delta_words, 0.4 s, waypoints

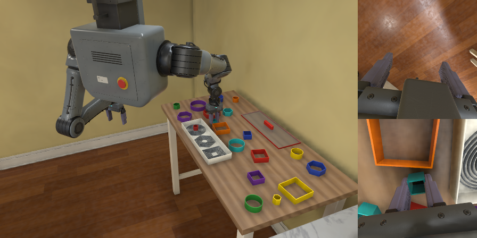R 179 868 1434, 1 100 0, -92 1 -38, 30. L -398 781 1346, 0 100 0, 89 0 -47, 94. Base. Camera 1753, -2 51 86, 100 5 0

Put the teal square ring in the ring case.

R left 1 up 55 near 9 tipaway 0 close 3 L right 0 B500500500
